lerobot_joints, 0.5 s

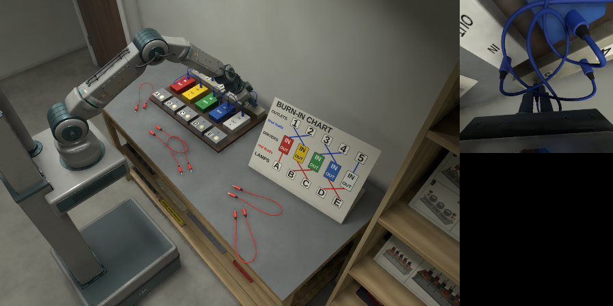R joints 13 55 1 80 -45 14 56, 772 -190 76, 52 -27 -81, 46 89 0, 11. Torso joints 539. Base. Camera -138 -1042 1164, 44 49 -75, 74 -67 -1
{"j1.pos": 13.0, "j2.pos": 55.1, "j3.pos": 1.3, "j4.pos": 79.6, "j5.pos": -44.8, "j6.pos": 13.9, "j7.pos": 55.9, "grip.pos": 10, "t1.pos": 539.3, "forward.pos": 0.0, "left.pos": 0.0, "turn_left.pos": 0.0}

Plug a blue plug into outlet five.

{"j1.pos": 12.8, "j2.pos": 55.8, "j3.pos": 0.8, "j4.pos": 79.6, "j5.pos": -44.8, "j6.pos": 13.3, "j7.pos": 56.2, "grip.pos": 0, "t1.pos": 539.1, "forward.pos": 0.0, "left.pos": 0.0, "turn_left.pos": 0.0}
